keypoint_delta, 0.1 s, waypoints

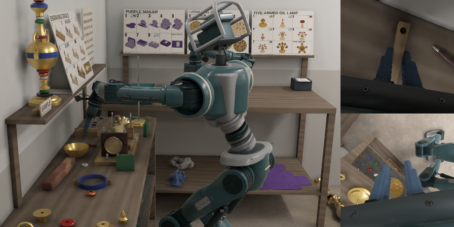R 135 469 2357, 2 100 -1, 85 -2 -52, 23. L -400 628 2095, -34 94 -4, -10 1 100, 16. Base. Camera 1420, 0 25 97, 100 -1 0

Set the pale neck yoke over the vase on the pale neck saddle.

R499500501501501499501501500 L501500498499500485497500515 B500500500
